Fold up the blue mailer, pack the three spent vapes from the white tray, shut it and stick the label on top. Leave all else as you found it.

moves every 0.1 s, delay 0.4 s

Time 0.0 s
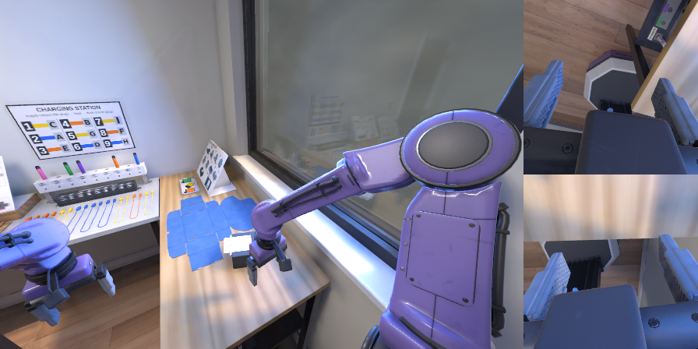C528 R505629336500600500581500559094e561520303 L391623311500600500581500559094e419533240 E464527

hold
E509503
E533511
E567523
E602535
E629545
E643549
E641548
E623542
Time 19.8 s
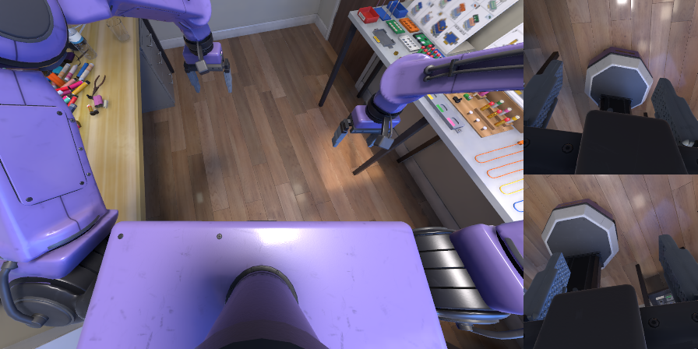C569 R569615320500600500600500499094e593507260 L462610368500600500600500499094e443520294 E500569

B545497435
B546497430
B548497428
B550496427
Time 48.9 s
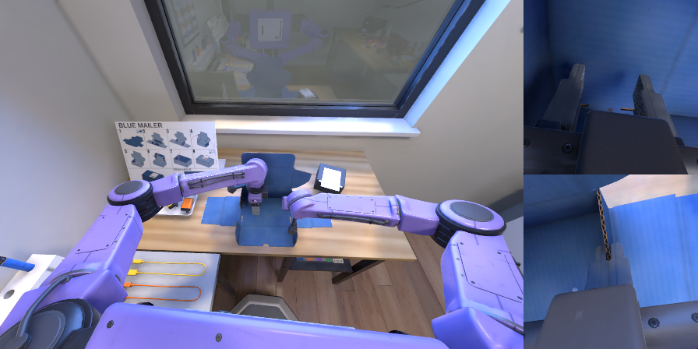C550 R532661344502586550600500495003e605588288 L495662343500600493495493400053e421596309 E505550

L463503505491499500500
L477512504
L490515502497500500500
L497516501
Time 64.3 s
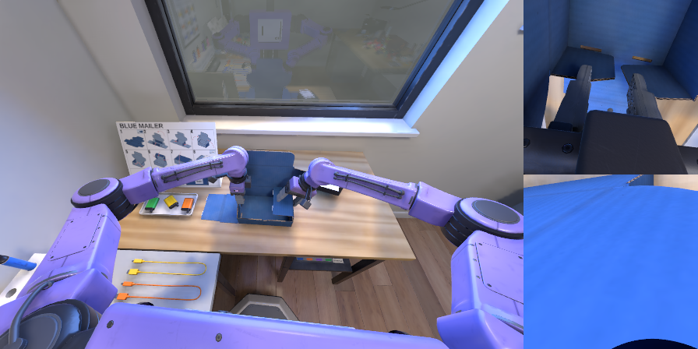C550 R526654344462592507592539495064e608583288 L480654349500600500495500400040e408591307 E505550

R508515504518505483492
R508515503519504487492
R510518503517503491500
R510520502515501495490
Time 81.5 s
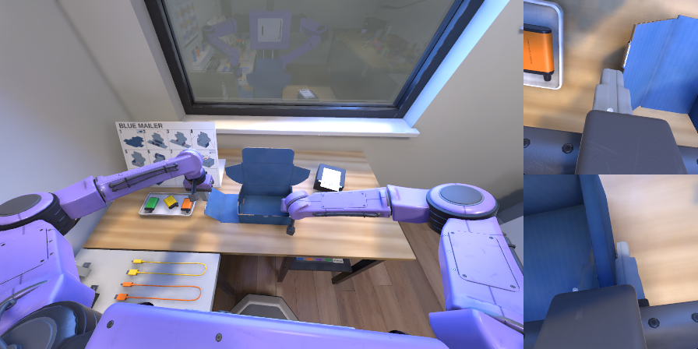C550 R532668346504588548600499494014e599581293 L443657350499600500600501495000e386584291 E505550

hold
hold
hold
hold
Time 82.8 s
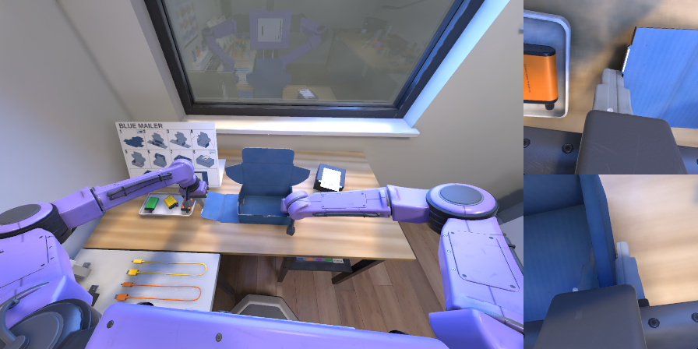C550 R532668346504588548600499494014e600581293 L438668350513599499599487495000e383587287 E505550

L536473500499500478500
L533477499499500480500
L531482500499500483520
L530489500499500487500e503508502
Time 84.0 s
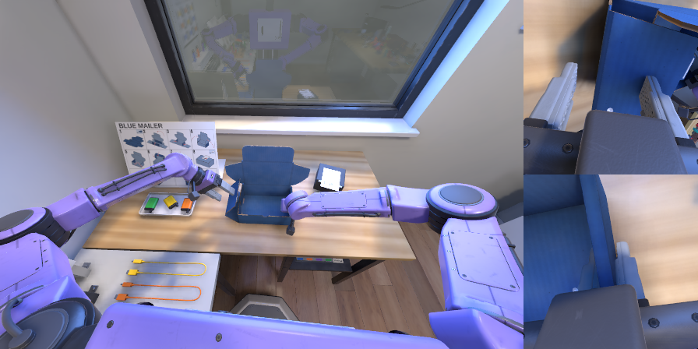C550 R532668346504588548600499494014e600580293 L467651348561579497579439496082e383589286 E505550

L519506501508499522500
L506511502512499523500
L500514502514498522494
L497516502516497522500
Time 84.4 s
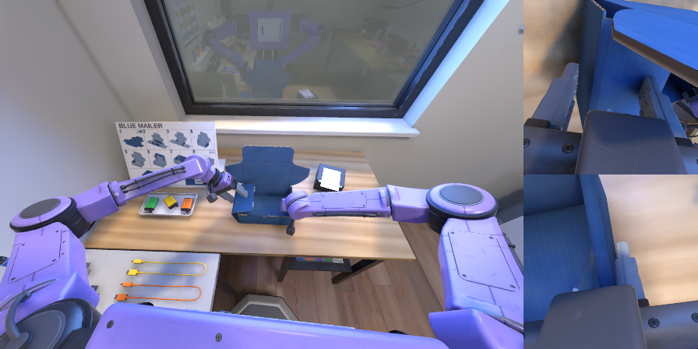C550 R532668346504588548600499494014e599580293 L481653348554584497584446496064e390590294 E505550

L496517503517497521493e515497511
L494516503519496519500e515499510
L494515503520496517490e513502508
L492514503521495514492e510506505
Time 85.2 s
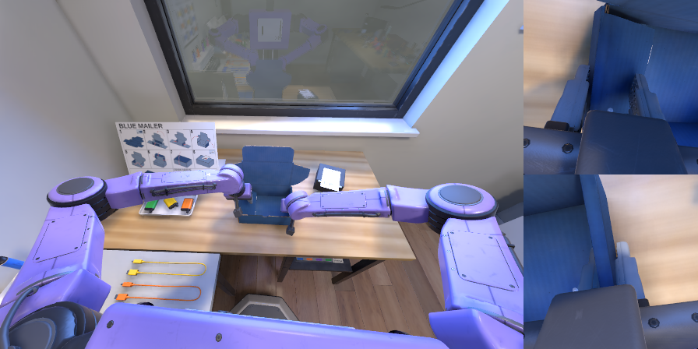C550 R532668346504587548600499494014e599581293 L484660348512596526599490492042e402586304 E505550

L492508501505500500492
hold
L492507501500499502490
L493505501
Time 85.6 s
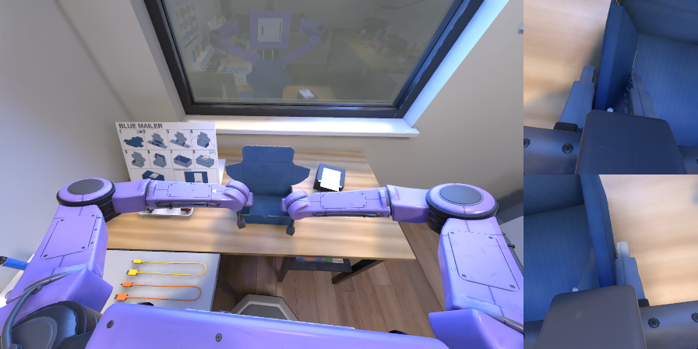C550 R532668346504588548600499493014e599581293 L481664349503589546600500495029e403588304 E505550

L493504501499499503490
L493502502499499504490
L494501502
L495500502
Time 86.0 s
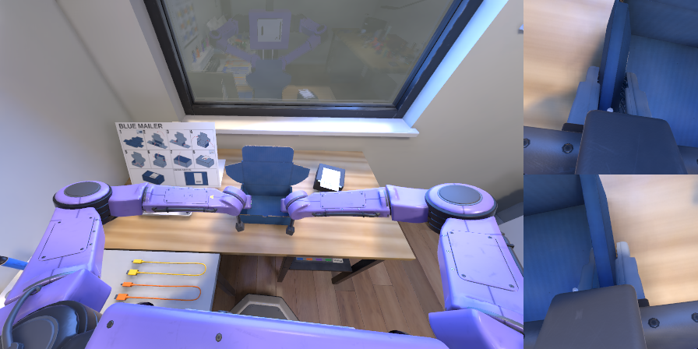C550 R532668346504587548600499494014e599581294 L481664349505586550600497494024e401589303 E505550

L496500502
L497500502499500503493
hold
hold
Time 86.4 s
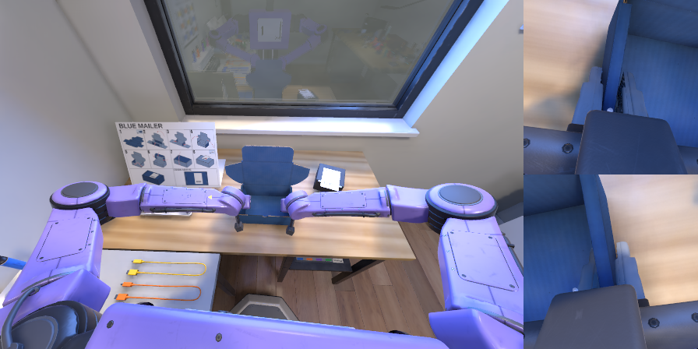C550 R532668346504587548600499494014e599581293 L480663349506586550600497495019e400588303 E505550

hold
L498499501
L498498501
L498497501
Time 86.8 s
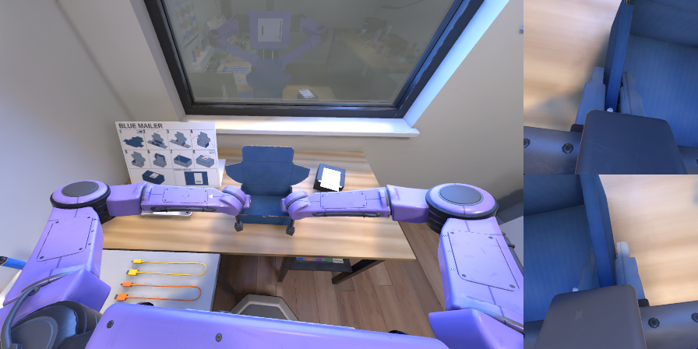C550 R532668346504587548600499494014e599581293 L480663349504586550600499495016e400588303 E505550

hold
L499499501500500501507
hold
hold
hold
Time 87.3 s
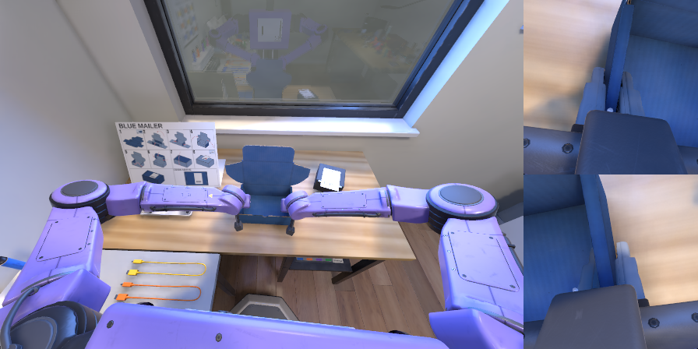C550 R532668346503587548600500494014e599581293 L479662349503587550600499495015e400588303 E505550

hold
hold
L499499501
L499498501
L499497501
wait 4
L500510500
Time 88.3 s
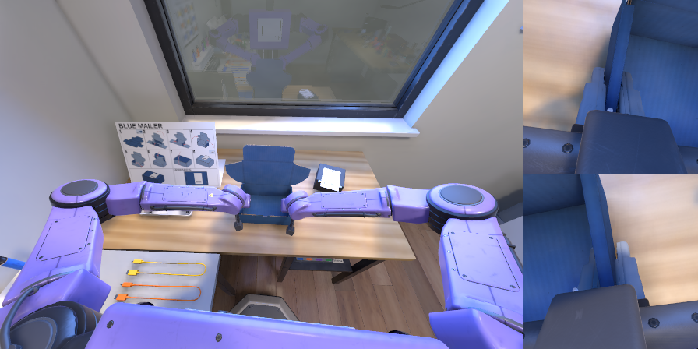C550 R532668346503587548600500494014e599581293 L479662349503587550600500495015e401587303 E505550

L500519500
L500525500
L500524500
L500526500
L500524500e503513499
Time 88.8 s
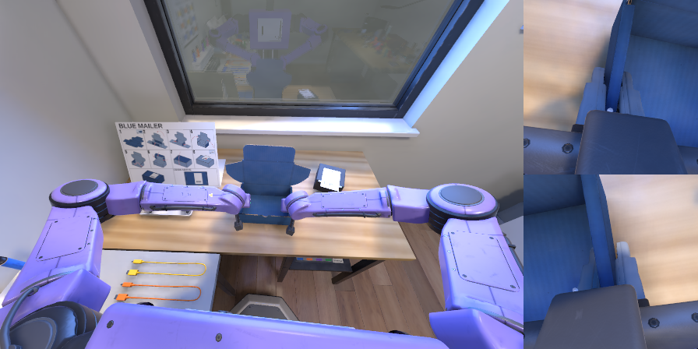C550 R532668346503587548600500494014e600581293 L479662349503586550600500495015e401587303 E505550

L500520500
hold
hold
hold
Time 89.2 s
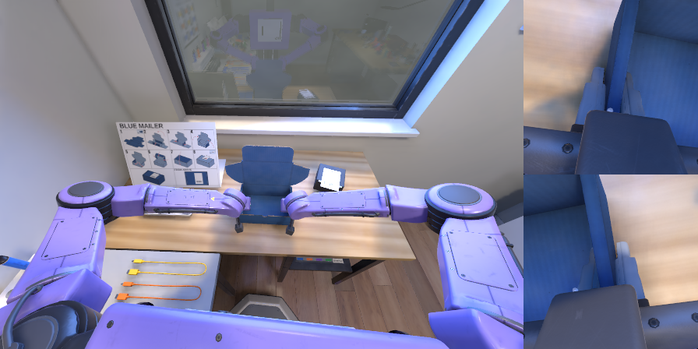C550 R532668347504587548600499493014e599581294 L480667350503586550600500494015e402589304 E505550

hold
L500507502
L500499502
L500497502
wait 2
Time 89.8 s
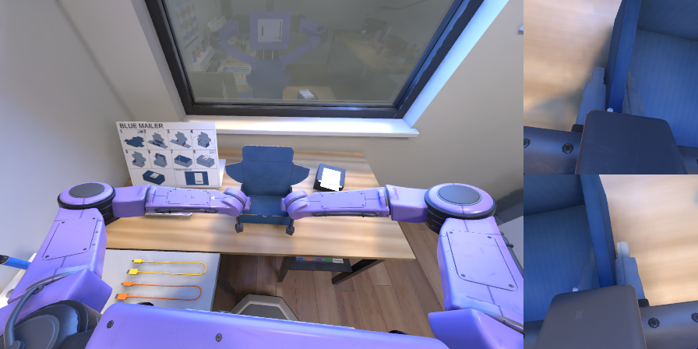C550 R532668347504587548600499493014e599581294 L480668350503587548600499494015e402590304 E505550

hold
hold
hold
hold
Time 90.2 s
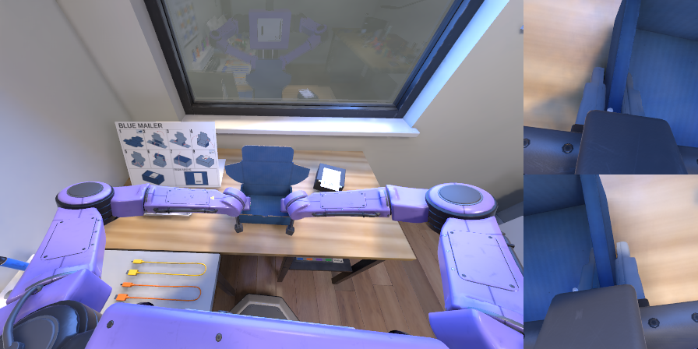C550 R532667346504587549600499493014e599580293 L479667349503587548600500494015e402589303 E505550

hold
L500505501
L500510501
L500514501
L500517501
L500518501
hold
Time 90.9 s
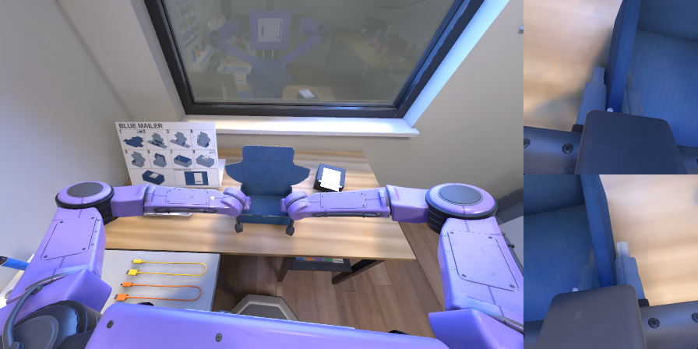C550 R532668346504587549600499493014e599581293 L479667349503587549600500495015e402589303 E505550

hold
hold
hold
L500507501
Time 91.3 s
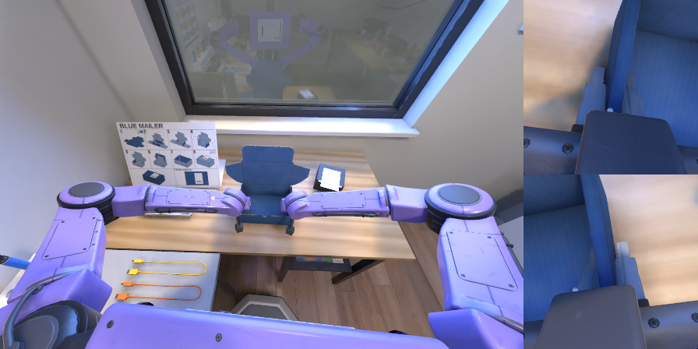C550 R532668347504587548600499493014e599581294 L480668350503587549600499494015e402590304 E505550

L500499501
L500497501
hold
hold
hold
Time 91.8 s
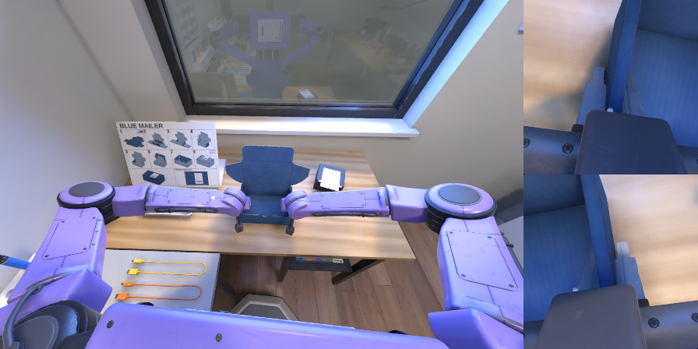C550 R532668347504587548600499493014e599581294 L480668349503587548600499494015e402589304 E505550

hold
hold
hold
L500501502
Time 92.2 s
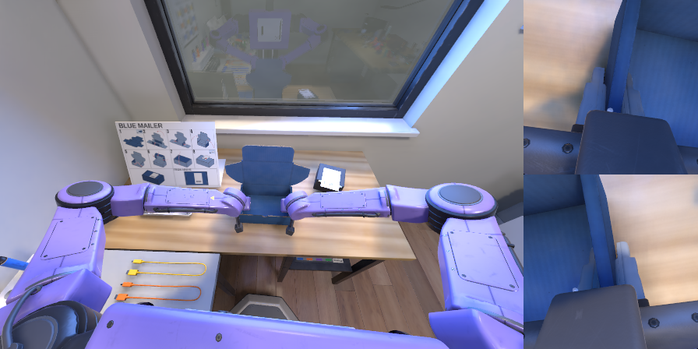C550 R532667346504587549600499493014e599580293 L479667349503587549600500495015e402589303 E505550

L500505502
L500510502e501507499
L500514502e502510499
L500517501
L500518501
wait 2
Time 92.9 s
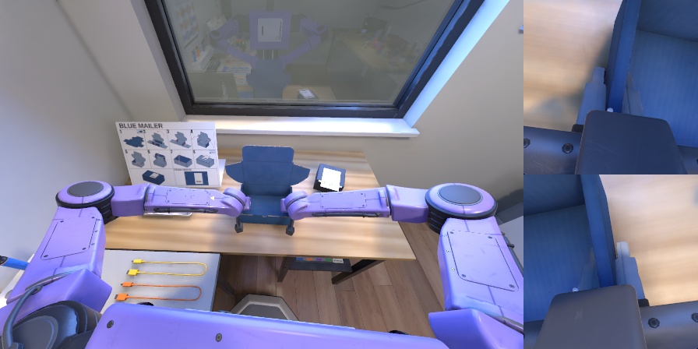C550 R532668346504587549600499493014e599581294 L480667349503587549600500494015e402589303 E505550

hold
hold
L500508502
L500502502502499500504
L500499502
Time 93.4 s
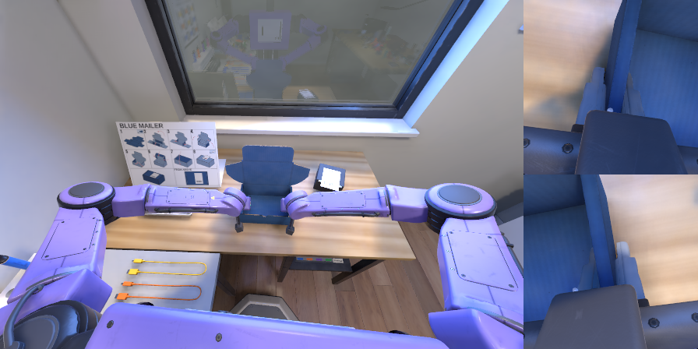C550 R532668347504587548600499493014e599581294 L480668350503587549600499494015e402590304 E505550

L500497502
L500495502
L500495502
hold
L500498502502500500504
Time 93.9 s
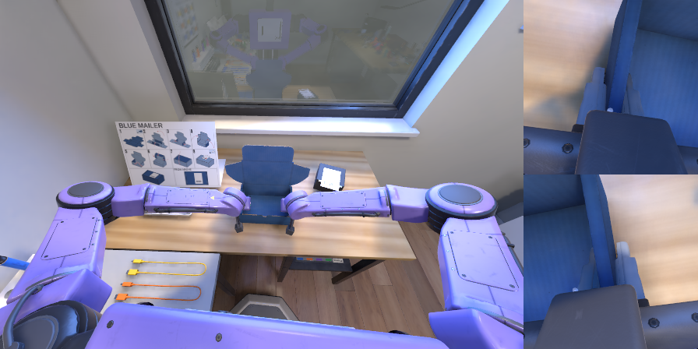C550 R532667346504587548600499493014e599580293 L480667349503587548600499495014e402589303 E505550

hold
hold
hold
hold
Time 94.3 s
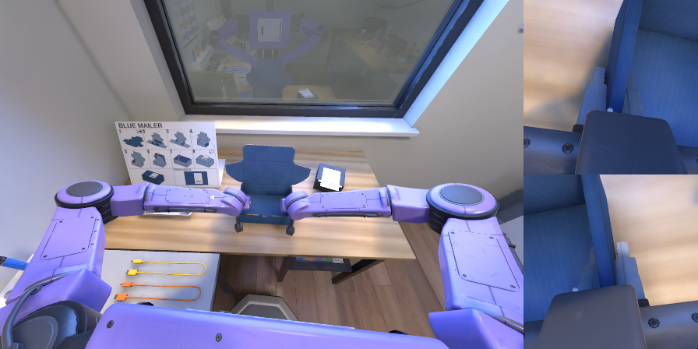C550 R532667346504587549600500493014e599580293 L479666349503587549600500495014e402589303 E505550

L500504501
L500510501
L500515501
L501517501
L501517501
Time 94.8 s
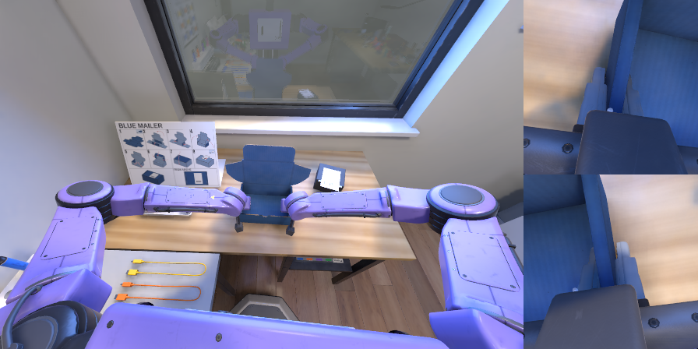C550 R532667346504587549600500493014e599580293 L479666349502587549600501495013e402589303 E505550

hold
hold
hold
hold
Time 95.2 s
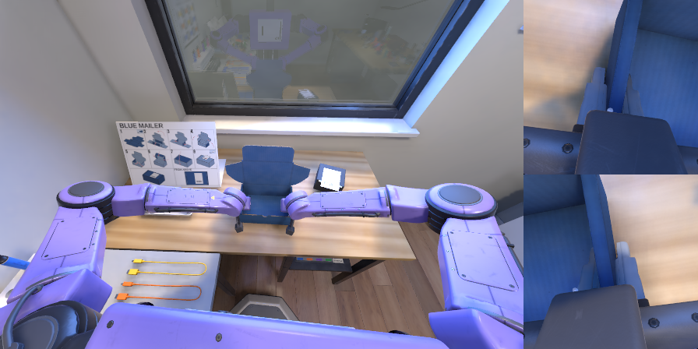C550 R532668347504587549600499493014e599581294 L480667349503587549600500495014e402589304 E505550

L500515501502499500500
hold
R501505501502500499518 L500514501502499500521
R501501501 L500510501
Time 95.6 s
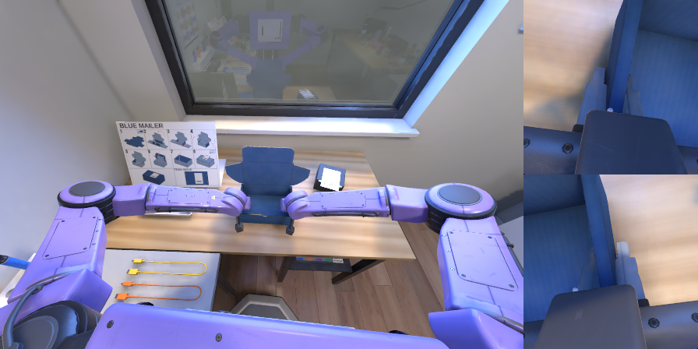C550 R532668347504587548600499493014e599581294 L480668350503587549600500494014e402589304 E505550

R501493501 L500502501e499505498
R500476497501499500500 L500483497e494496497
R498457492501497500500 L499461492e490486496
R497451490499491499500 L494442487501497500500e483476493
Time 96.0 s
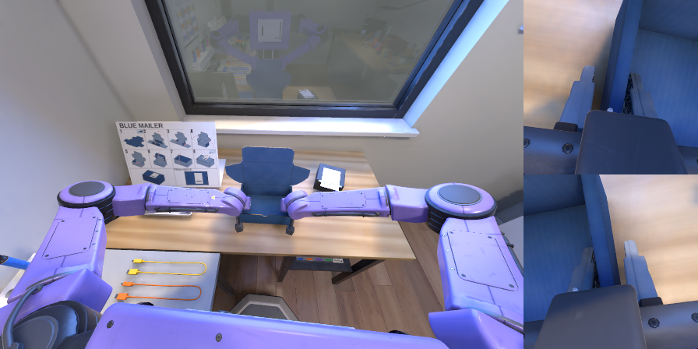C550 R532667347504587549600499493032e599581294 L480668350503588548600500494035e402589304 E505550

R498458489497484497500 L485434483498494499500
R500468491495478495500 L467447484494488498500
R502474495495475495500e517485487 L449464488490484497500
R505477497494474495500e517488486 L434482494488480496500
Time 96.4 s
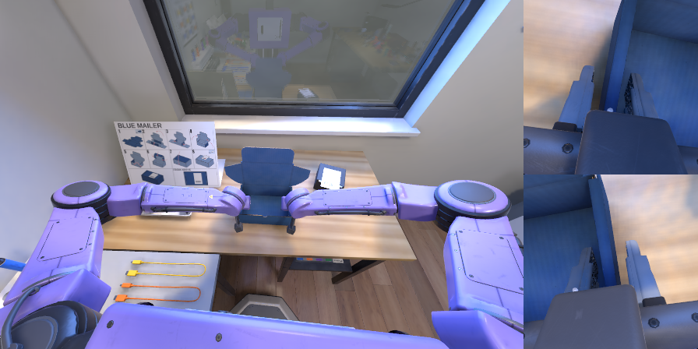C550 R532660344504587549600499495032e601577291 L479662347503587549600500495035e401588301 E505550

R507478498494474495500e518490485 L426493498486479495524
R510478498494474495500e518491484 L424501502486479495500
R512479499495474495500 L424505506486479495500
R515481500495474495500 L425508510486479495500
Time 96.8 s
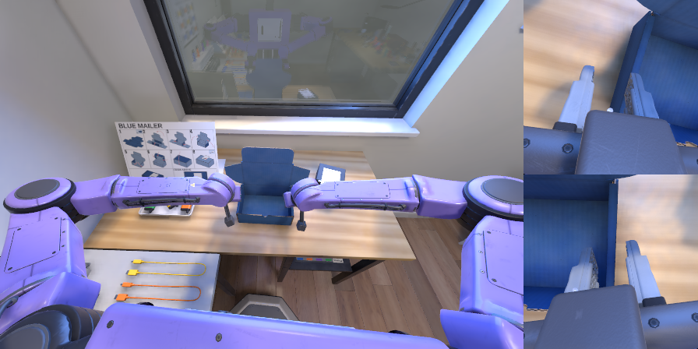C550 R532649342497589545598495517032e605570289 L469646343500590544600497507035e392580297 E505550

R516482501494474496500 L426508512487479495500
R517482502494474496500 L426508513487479495500
R517482502494474495500 L426508512487479495500
R517483502494474495500 L427508512487479495500
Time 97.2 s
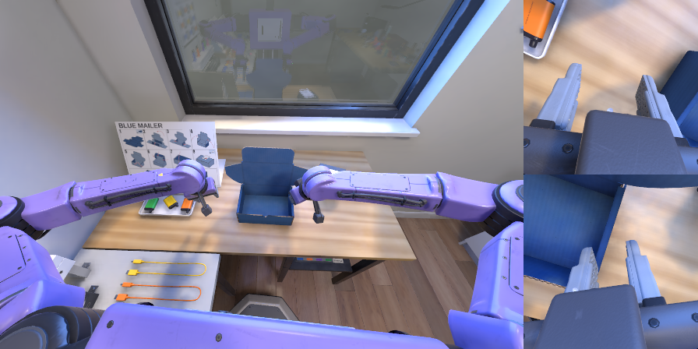C550 R535642341490592538589491544032e611567284 L446645344496595530596494529059e380577284 E505550

R517483502494474495500e507500493 L428509512487479496500
R518483502494474495500 L435518512488481496500e501505500
R518483501494474495500 L445528510490483496500e503508506
R518483502494473495500 L463527506493488498500e503509505
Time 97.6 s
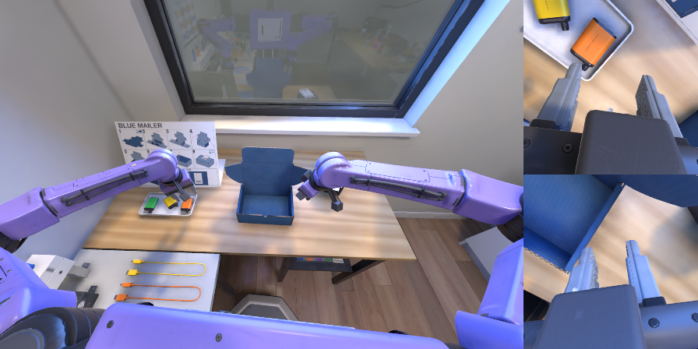C550 R540637342485595529574491567032e615565280 L423648348497599515586495551059e375576276 E505550

R517483502494473495500
R517482502494474495500
R517482501495474495500 L498502500
R518482501495474495500 L500500500500500500500
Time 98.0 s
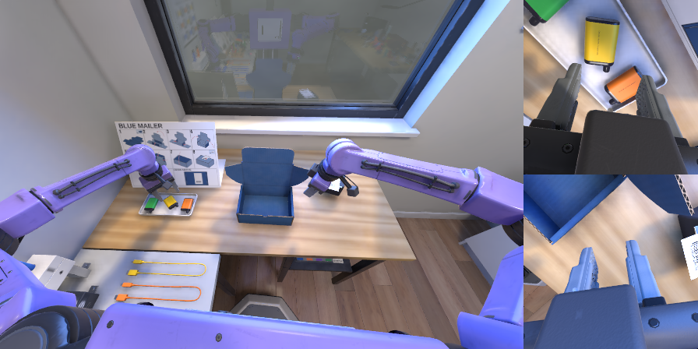C550 R545632342484597518552493585032e617565278 L404654352500600502574499567059e374577275 E505550

R517483501495475496500
R512488501495481497500
R507493500497489498500
R503497500 L500500500
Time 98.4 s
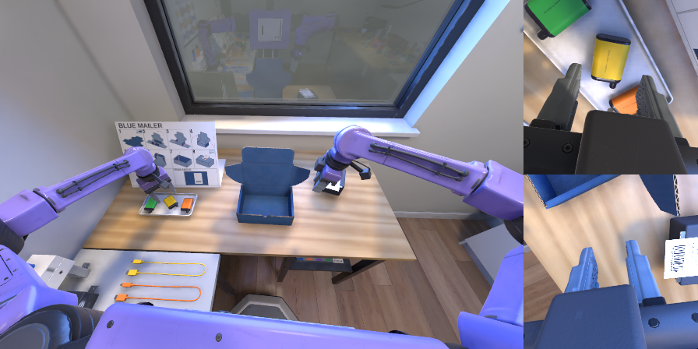C550 R551626343485599508525496597032e616564278 L401656352500600500571500570059e375578276 E505550

hold
hold
hold
hold
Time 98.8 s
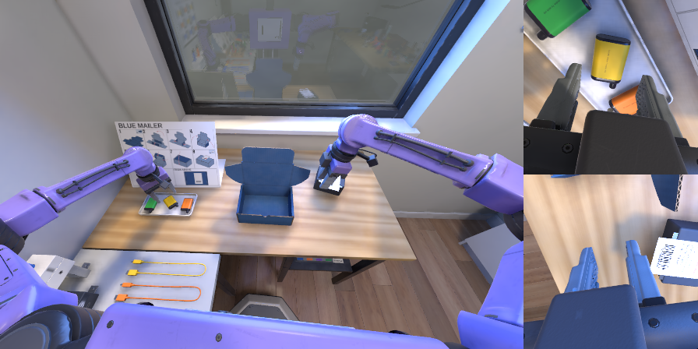C550 R554622343487599500505500600032e615562278 L401657352500600500571500570059e375578276 E505550

hold
R500500499
R500499498 L500499499
hold
R500499498
L500500499
hold
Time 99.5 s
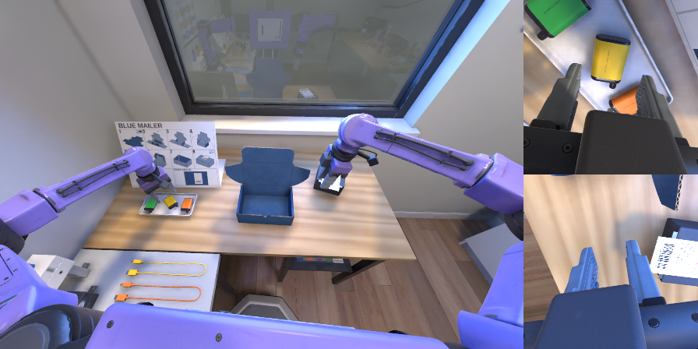C550 R555622343488599500505500600032e615562278 L401657353500600500571500570059e375578276 E505550

hold
L499517499
L499532499
L499542499
L499539500
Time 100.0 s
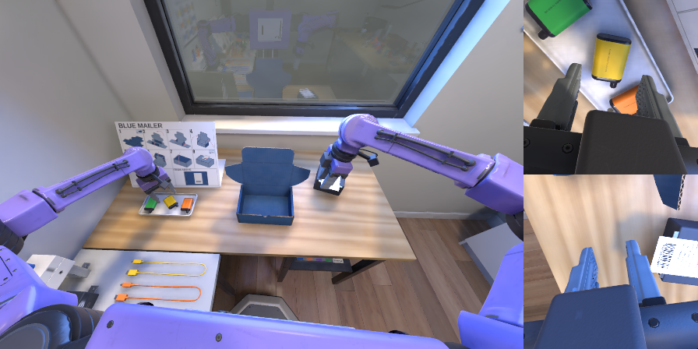C550 R554622342488599500505500600032e616562278 L401656352500600500571500570059e375578276 E505550

L499526500
hold
hold
L501501500500500500479
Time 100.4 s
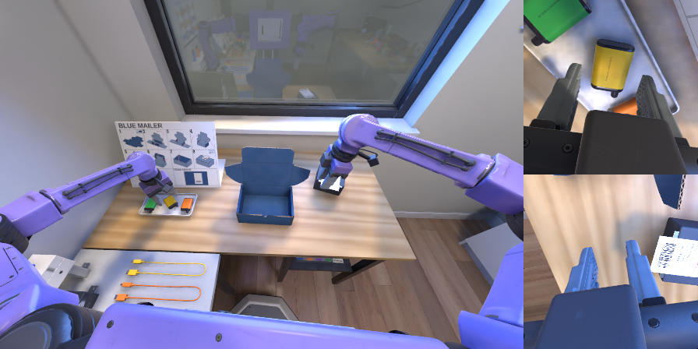C550 R554622342488599500505500600032e616562278 L400664352500600500571500570059e376580277 E505550

hold
L500500500500500500500
L500500500
hold
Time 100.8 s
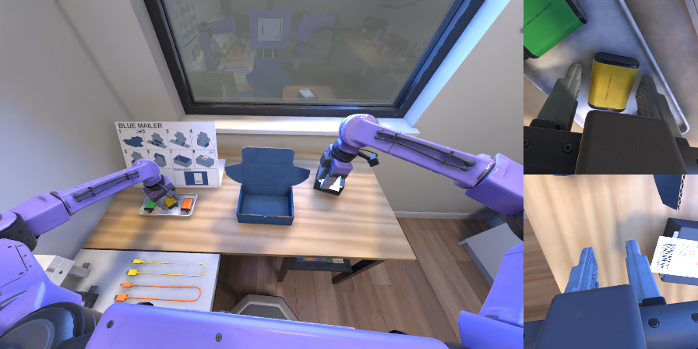C550 R554622342488599500505500600032e616562278 L400670352500600500571500570059e377581279 E505550

L500500500500500500496
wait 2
L501477500500502500500
L504456499500504500500
L519443497500508500500
L536447493500512500500e497491494
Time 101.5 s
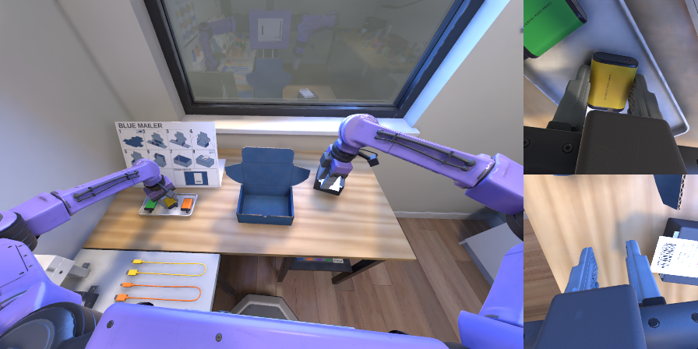C550 R554622342488599500505500600032e616562278 L400670352500600500571500570041e377581279 E505550

L554461491500516500500
L565474490500517500500
L571483489499517500500
L574486489499517500500
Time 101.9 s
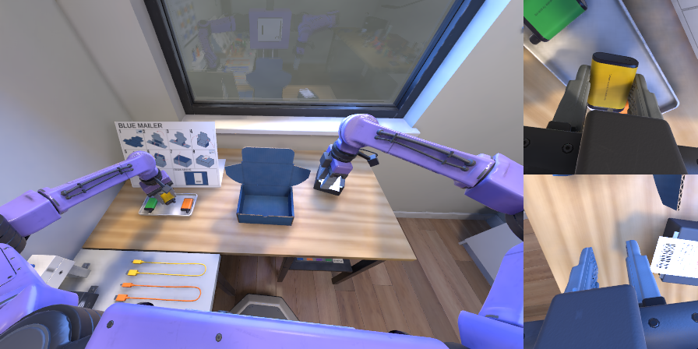C550 R555622342488599500505500600032e616562278 L403659352500600500575500567041e376579276 E505550

L575487488499517500500e518499527
L575487488500517500500
L575488487500517499500
L575489489500517499500
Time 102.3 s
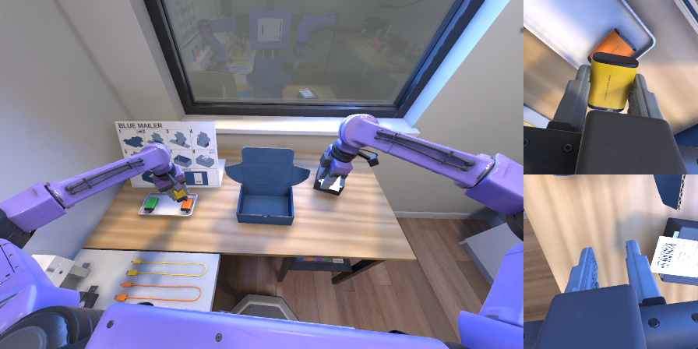C550 R554622342488599500505500600032e616562278 L422650349500600500585500553041e377577279 E505550

L575491491500517499500e535496538
L575493494500518500500e541498539
L576495498500518500500e547500539
L576496500500517500500e552501538
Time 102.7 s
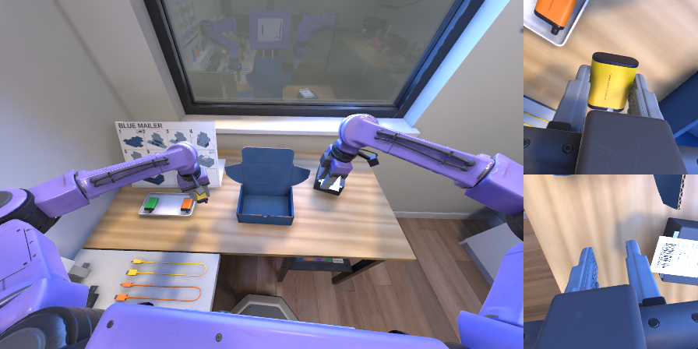C550 R554622342488599500505500600032e616562278 L445646345500600500593500536041e383576288 E505550

L576498502500517499500e556504534
L576498503501517499500e560505531
L577499503501516499500e563505527
L577499503501514499500e564505522
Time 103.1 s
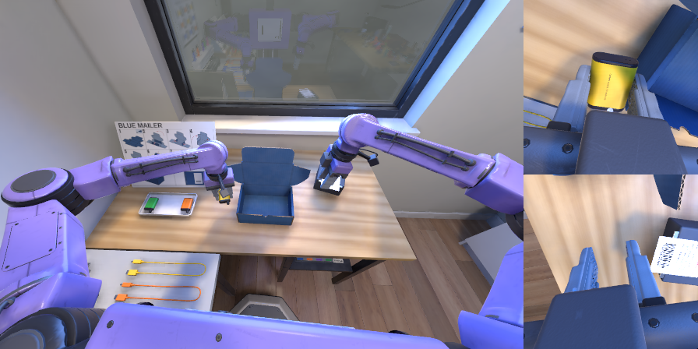C550 R554621342488599500505500600032e616562278 L468644343499600500598501518041e395575300 E505550

L577501503e568503518
L574505503500505499500e567507512
L562522502e561515507
L547540502e548526501
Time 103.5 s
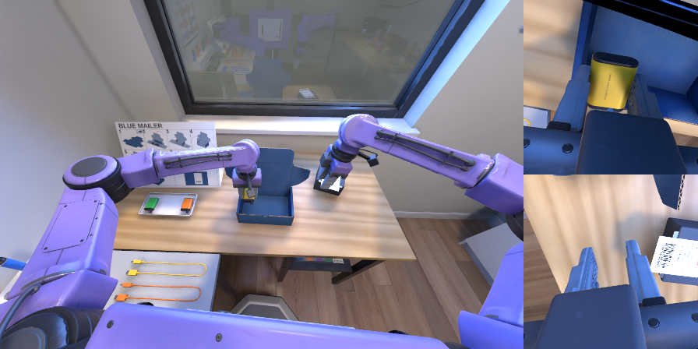C550 R554622342488599500505500600032e616562278 L492644344499600500600501500041e413576310 E505550

R500500500 L528559501e532533497
L513567501501500499500e521536495
L504560501e511532494
L500547501
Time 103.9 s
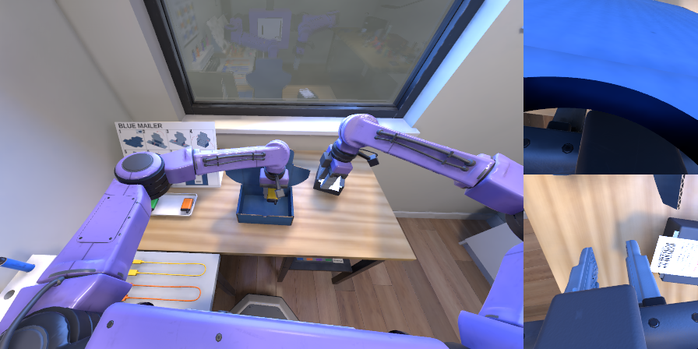C550 R554622342488599500505500600032e615562278 L513647344499600499600501494041e434578315 E505550

L499528501
hold
hold
hold
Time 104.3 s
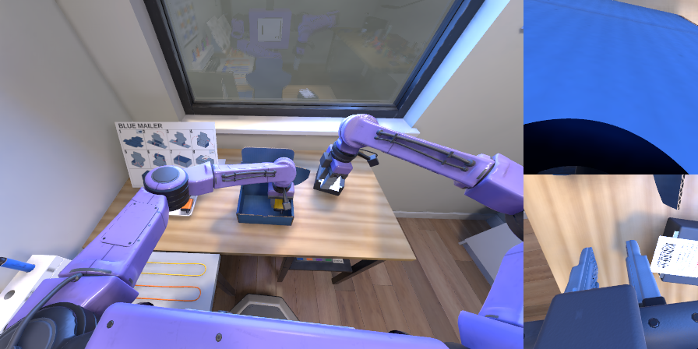C550 R555622342488599500505500600032e616562278 L519665344500600499600500494041e444588313 E505550

hold
hold
L500500500500500500510
L500500500500500500507
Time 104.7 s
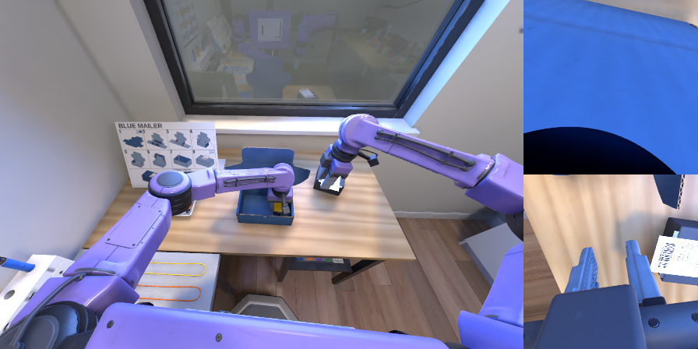C550 R555622342488599500505500600032e615562278 L519670345500600500600500494041e445592313 E505550

hold
hold
L500496500
L500477500
L499455500e491477505
